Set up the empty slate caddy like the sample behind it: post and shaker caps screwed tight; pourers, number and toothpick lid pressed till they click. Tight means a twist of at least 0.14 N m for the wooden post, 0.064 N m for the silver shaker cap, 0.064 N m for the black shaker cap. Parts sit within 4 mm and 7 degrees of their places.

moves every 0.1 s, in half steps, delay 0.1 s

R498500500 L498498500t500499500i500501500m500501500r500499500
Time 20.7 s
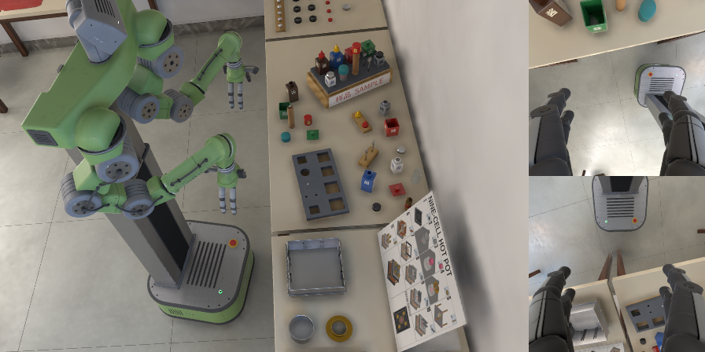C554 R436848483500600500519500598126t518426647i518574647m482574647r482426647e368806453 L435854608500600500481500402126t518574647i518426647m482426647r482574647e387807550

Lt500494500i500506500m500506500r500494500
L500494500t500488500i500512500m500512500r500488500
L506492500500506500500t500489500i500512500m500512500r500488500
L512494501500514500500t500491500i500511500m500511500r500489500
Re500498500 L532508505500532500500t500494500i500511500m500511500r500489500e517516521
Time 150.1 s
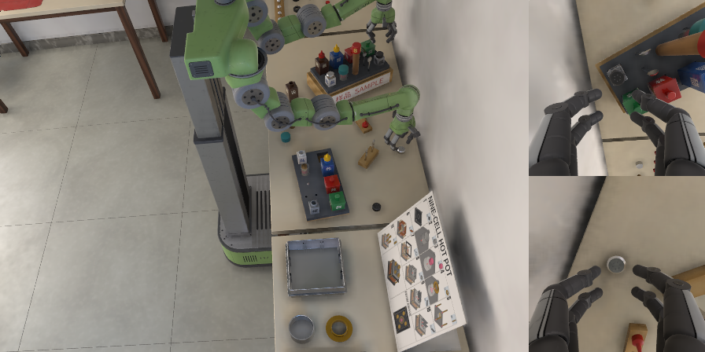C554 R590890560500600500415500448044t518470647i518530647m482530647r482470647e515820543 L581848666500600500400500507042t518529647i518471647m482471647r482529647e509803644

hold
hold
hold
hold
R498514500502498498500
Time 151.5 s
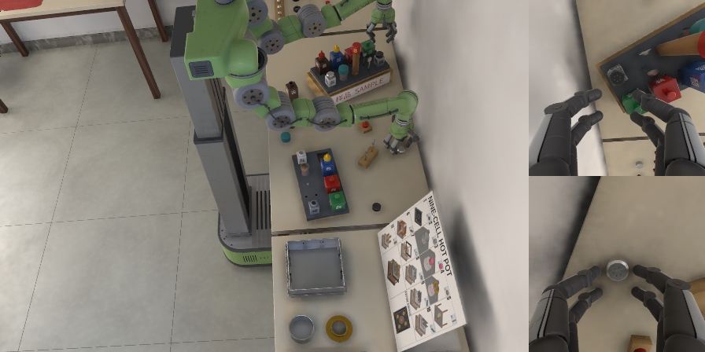C554 R590896561501600501415501447044t518470647i518530647m482530647r482470647e515822543 L581848666500600500400500507042t518529647i518471647m482471647r482529647e509803644

R496496498t500512500i500488500m500488500r500512500 L498442498
R494490500500498500500t500508500i500488500m500489500r500511500 L496428498
R488474503500492500500t500501500i500499500m500494500r500505500 L496418498
R477456511500484500500t500503499i500497499 L496422498
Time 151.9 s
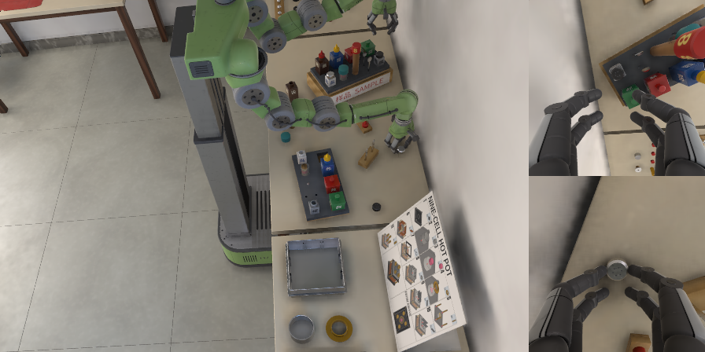C554 R589894561500600500416501445029t518478648i518523648m482517647r482482647e514822543 L581833666500600500400500507042t518529647i518471647m482471647r482529647e510792645

R457440520500468500500t500509497i500490496m500493497r500506497 L498436498
R439432529500452500500t500513495i500483494m500487494r500513494 L498454498
R424442537500442502500t500515494i500479492m500484492r500516493 L496476498
R416458542500434502500t500514495m500489495r500511496 L496490498
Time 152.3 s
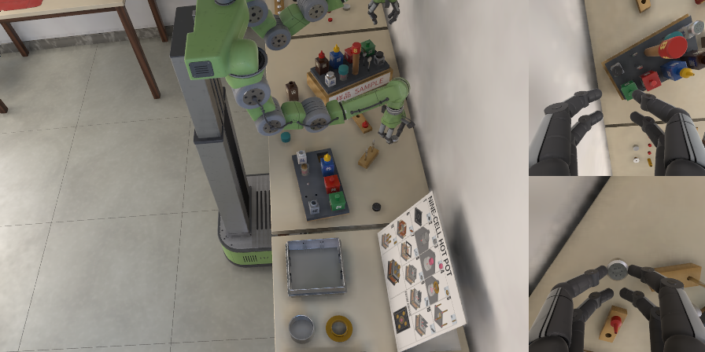C554 R578881567501600501437501422026t518480646i518523647m482506642r482492642e503823543 L581823666500600500400500507042t518529647i518471647m482471647r482529647e510784645

R412470544500430502500t500514495
R410476544500430502500i500479493m500495499
R410478544500430502500
R410480544500430502500 L498498498
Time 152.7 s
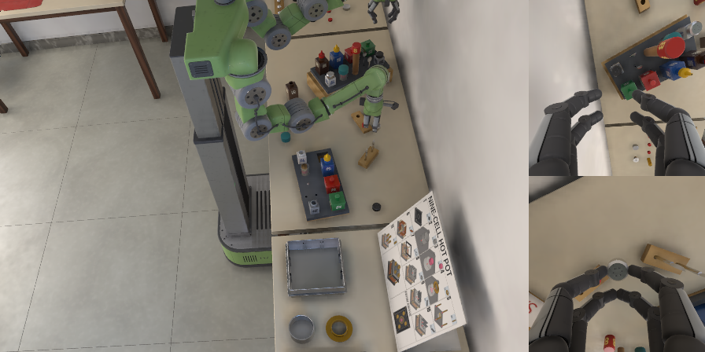C554 R559876577501600501484501401026t518481646i518523647m482506642r482493642e489824544 L581823666500600500400500507042t518529647i518471647m482471647r482529647e510784645

R410480544500428502500
R412480544500430502500
R422482538500438502500
R432486533500448502500
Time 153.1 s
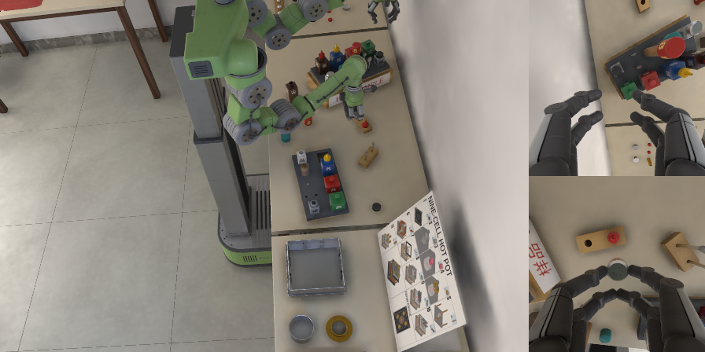C554 R542871586500600500532500405026t518481646i518523647m482505642r482493642e478823543 L581823666500600500400500507042t518529647i518471647m482471647r482529647e511784645

R449488524500460502500
R463492516500472502500
R480496507500484502500
hold
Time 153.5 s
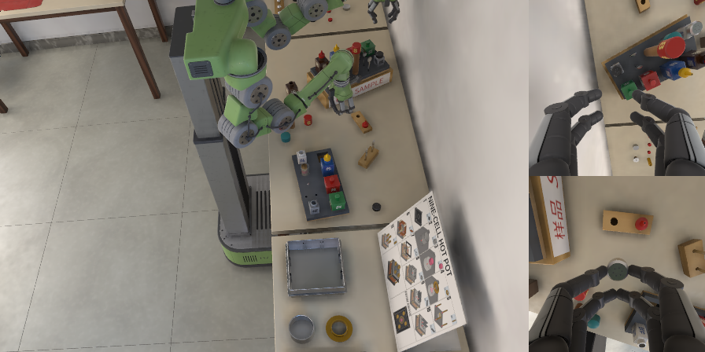C554 R534870590500600500552500415026t518481646i518523647m482505642r482493642e475821543 L581823666500600500400500507042t518529647i518471647m482471647r482529647e511784645

hold
hold
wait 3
L498498500
hold
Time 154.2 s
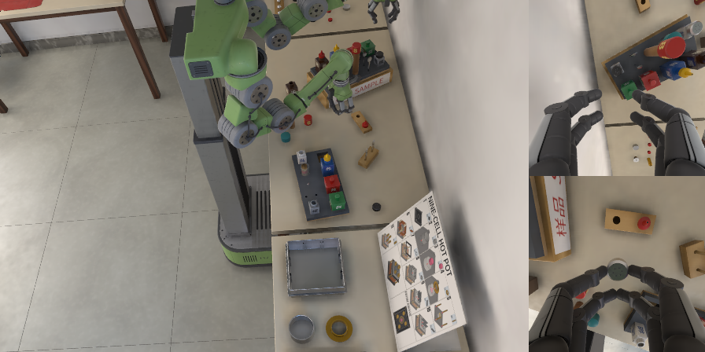C554 R534870590499600500553501415026t518481646i518523647m482505642r482493642e475821543 L581823666500600500400500507042t518529647i518471647m482471647r482529647e511784645

hold
hold
B498498500
B492492500
B482483500
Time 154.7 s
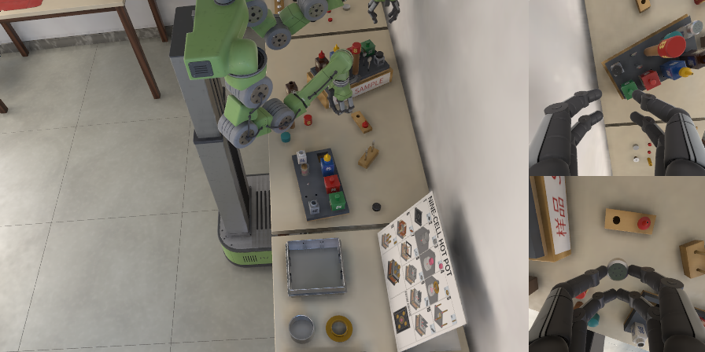C554 R534870590499600500553501415026t518481646i518523647m482505642r482493642e474821543 L581823667500600500400500507042t518529647i518471647m482471647r482529647e510784645

B473474500
L487488487 B465467499
R490494492 B459462499
B455458499
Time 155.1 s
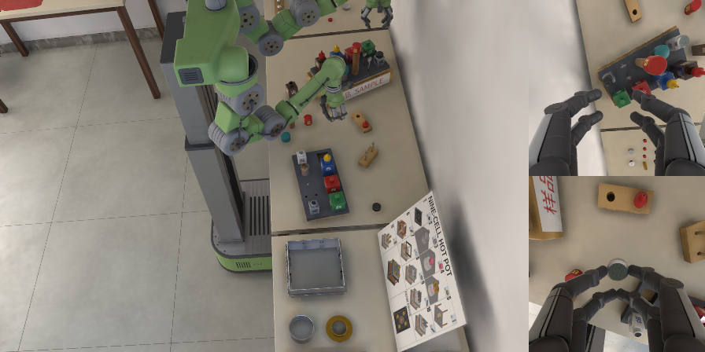C554 R521870578499600500553501415026t518481646i518523647m482505642r482493642e459821527 L569823654500600500400500508042t518529647i518471647m482471647r482529647e495783630

B453456499
B454457499
B457460500
B463464500
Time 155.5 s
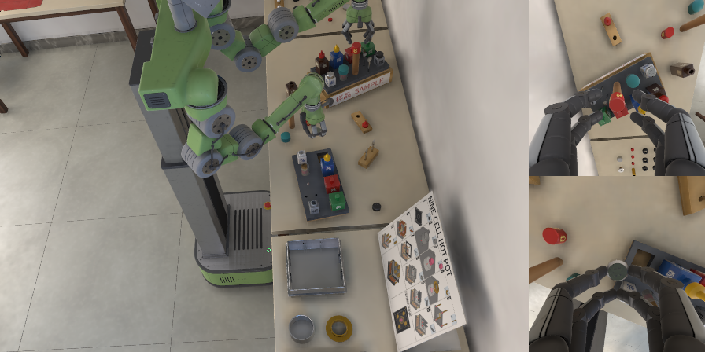C554 R502869558499600500553501415026t518481646i518523647m482505642r482493642e441821509 L549822634500600500400500508042t518529647i518471647m482471647r482529647e477784611

B469470499
B476477499
B485486500
hold
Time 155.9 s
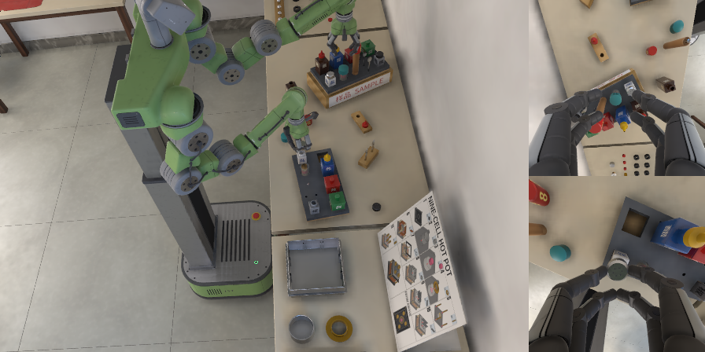C554 R489869545499600501552501415026t518481646i518523647m482505642r482493642e430821498 L537822621500600500400500508042t518529647i518471647m482471647r482529647e467784600

hold
hold
hold
hold
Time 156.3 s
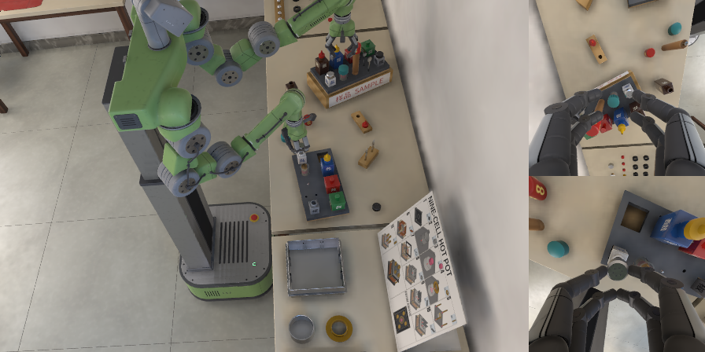C554 R490870546499600500552501415026t518481646i518523647m482505642r482493642e430821498 L538823622500600500400500508042t518529647i518471647m482471647r482529647e467784600

hold
hold
hold
hold
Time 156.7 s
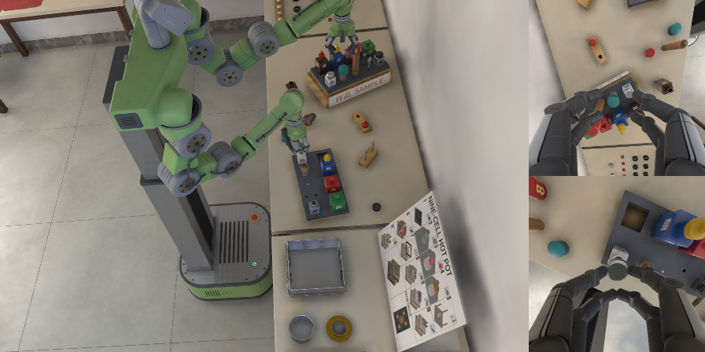C554 R489869545499600500552501415026t518481646i518523647m482505642r482493642e430821498 L537822621500600500400500508042t518529647i518471647m482471647r482529647e466784600

hold
R502508500
R502514498
R500514498
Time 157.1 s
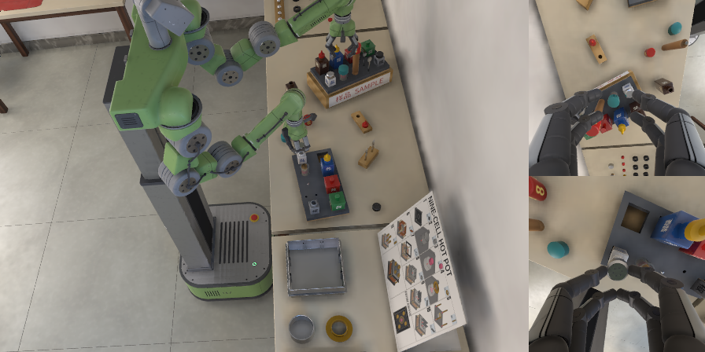C554 R490870546499600500552501415026t518481646i518523647m482505642r482493642e430821498 L537823622500600500400500508042t518529647i518471647m482471647r482529647e466784600

R500510498
R500512498
R500512498
R498512498
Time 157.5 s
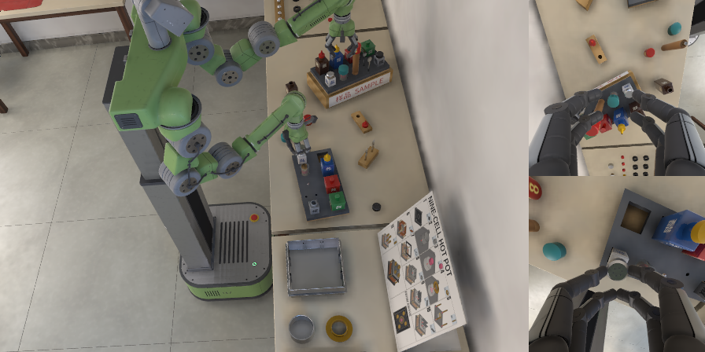C554 R490874545499600500553501415026t518481646i518523647m482505642r482493642e430823498 L537823621500600500400500508042t518529647i518471647m482471647r482529647e466784600

R498510498
hold
R496502498
hold
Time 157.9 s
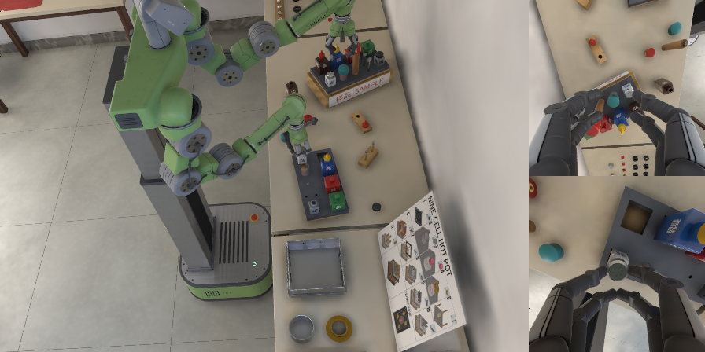C554 R490876546499600500552501415026t518481646i518523647m482505642r482493642e430824498 L537823621500600500400500508042t518529647i518471647m482471647r482529647e466784600

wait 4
R498500498
R494502496500500498500
R494504496500500496500
R496504498
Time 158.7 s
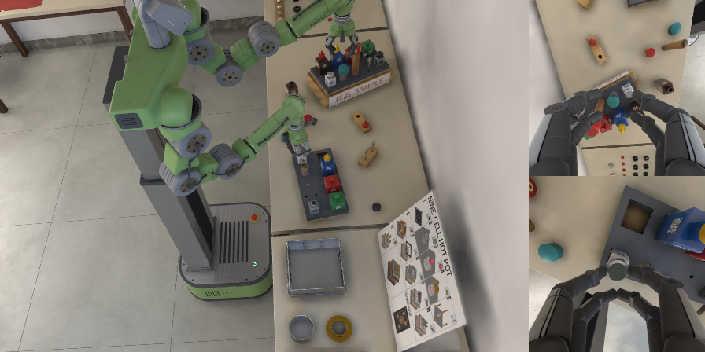C554 R490876545500600500552500415026t518481646i518523647m482505642r482493642e430824498 L537823621500600500400500508042t518529647i518471647m482471647r482529647e466784600

R498506498
R498508498
R498510498
R498508500
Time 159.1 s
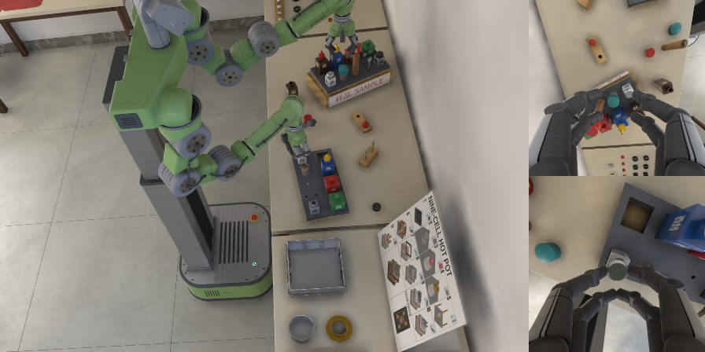C554 R489878545501600500552500415026t518481646i518523647m482505642r482493642e429825497 L537823621500600500400500508042t518529647i518471647m482471647r482529647e466784600

hold
R498500498
hold
hold
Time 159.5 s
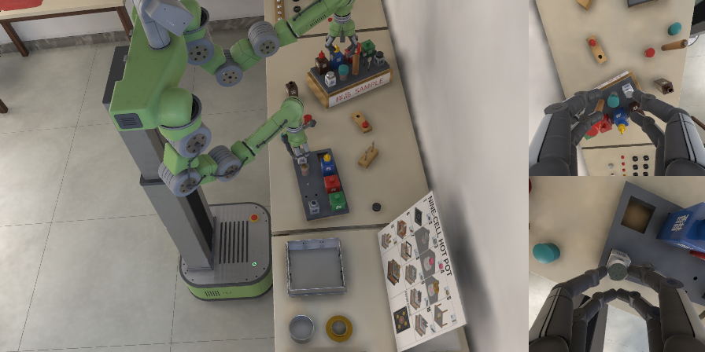C554 R489879545501600500552500415026t518481646i518523647m482505642r482493642e429826497 L537823621500600500400500508042t518529647i518471647m482471647r482529647e466784600

hold
R496500506500546500500t500516494i500475490m500492495r500508496
R495500512502592500500t500519492i500470487m500487493r500513493
R497500516502610500500t500520492m500487493r500514493
R499500516500610500500i500470487
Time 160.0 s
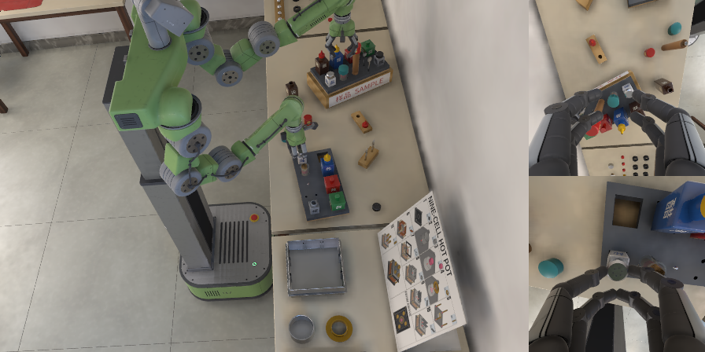C554 R489879547501600500512500401025t518480646i518522646m482505642r482494642e430828499 L537823621500600500400500508042t518529647i518471647m482471647r482529647e466784600

R501500516500610500500
R505500514500610500500
R509498512500610500500
R512498511502610500500
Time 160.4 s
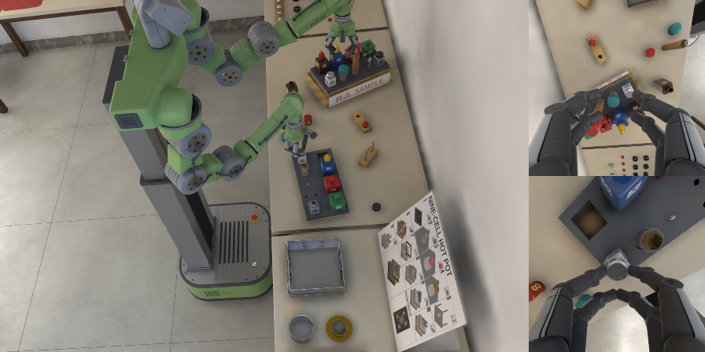C554 R490879550501600499444500417025t518481646i518522646m482505642r482494642e432830501 L537823621500600500400500508042t518529647i518471647m482471647r482529647e466784600

R514500507502612500500
R514500503500610502500
R516500499500610502500
R516500497500610500500
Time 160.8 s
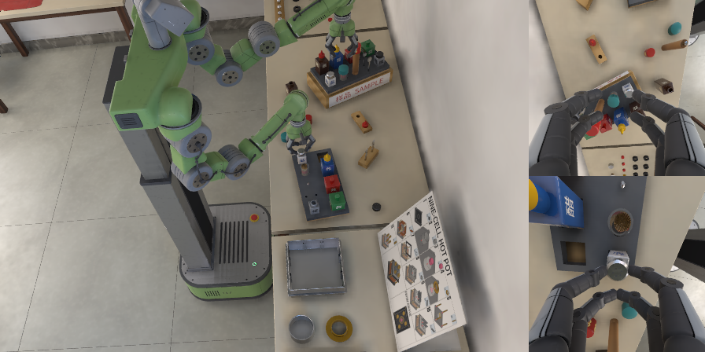C554 R494879552500600499400499494025t518481646i518522646m482505642r482494642e436833504 L537823621500600500400500508042t518529647i518471647m482471647r482529647e466784600

R514500493500610500500
R513500489500610500500
R511500486500612500500
R509500484502612500500
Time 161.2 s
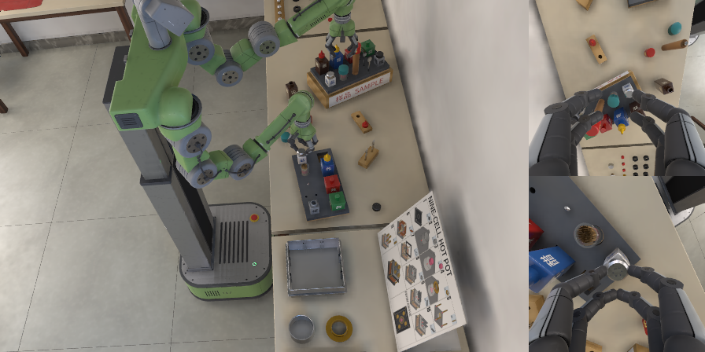C554 R497879551499600500421500561025t518481646i518522646m482505642r482494642e438835505 L537823621500600500400500508042t518529647i518471647m482471647r482529647e466784600

R507500482500610500500
R503500482500610500500
R499500482500610500500
R495500484500604500500
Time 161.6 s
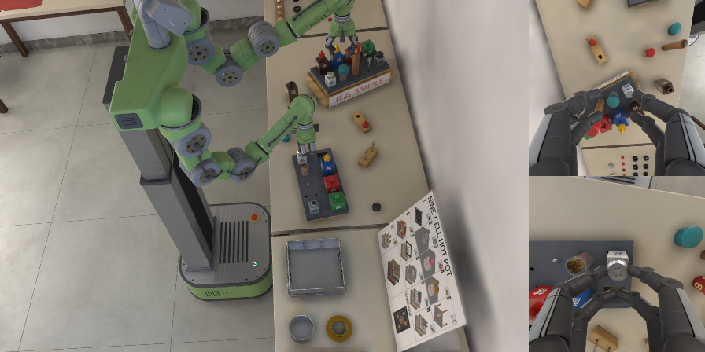C554 R498879548499600500491500600025t518481646i518522646m482505642r482494642e439838504 L537823621500600500400500508042t518529647i518471647m482471647r482529647e466784600

R497500488500566500500
R498500496500524500500
hold
hold
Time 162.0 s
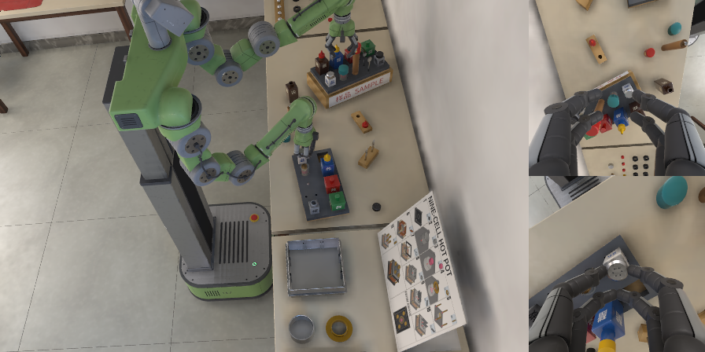C554 R498879546499600501540500592025t518480646i518522646m482505642r482494642e438840503 L537823621500600500400500508042t518529647i518471647m482471647r482529647e466784600

R498498500t500516494i500477491m500490495r500510495
R496496500500498498500t500505499i500492498m500497499r500503499
Rt500499500i500501500m500501500r500499500
R498496502500490498500t500499500i500501500m500501500r500499500
R500498506500454498500t500499500i500502500m500502500r500498500
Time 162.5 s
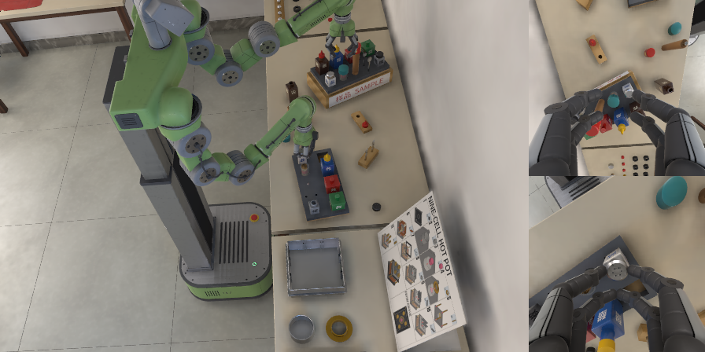C554 R498879546500600500539500592029t518478647i518523647m482506642r482492642e438840503 L537823621500600500400500508042t518529647i518471647m482471647r482529647e466784600

R499498512500414500500t500498500i500502500m500502500r500498500
R499498514500396500500t500495499i500505499m500508501r500492501
R497498514500390500500t500492499i500506500m500516503r500485503
R491500514500388500500t500495500i500504500m500517504r500485504
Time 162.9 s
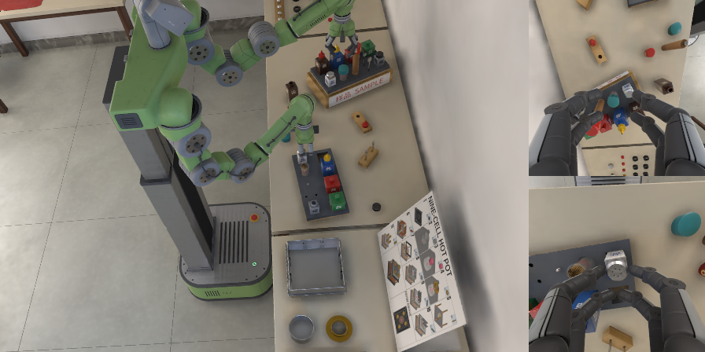C554 R498879549500600500478500597036t518475647i518527646m482511643r482488643e439837504 L537823621500600500400500508042t518529647i518471647m482471647r482529647e466784600

R487498511502388500500t500499500i500500501m500513503r500488503
R486498509502388498500i500499500m500507501
R484498507500388498500t500501500m500504501
R482500503500390498500r500498500
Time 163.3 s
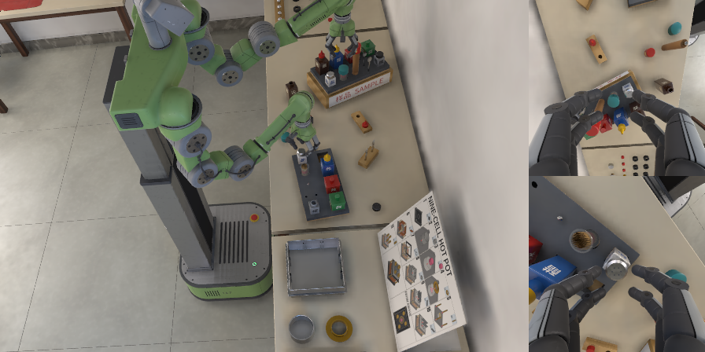C554 R496879551500600501418500558041t518472646i518529647m482526646r482474646e438836504 L537823621500600500400500508042t518529647i518471647m482471647r482529647e466784600

R482500501500390500500
R482498497500390500500
R482498493500390500500
R482500489500388500500
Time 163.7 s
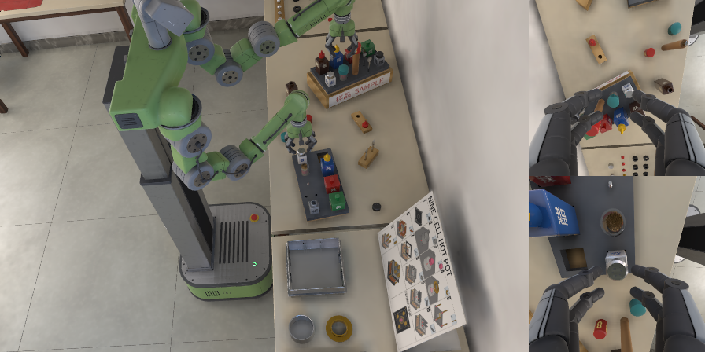C554 R492879552500600500405500470040t518472647i518528647m482528647r482473646e434833503 L537823621500600500400500508042t518529647i518471647m482471647r482529647e466784600

R484500489500396498500
R490498492500434500500
R496498496500476500500e498488498 Le502502500
hold
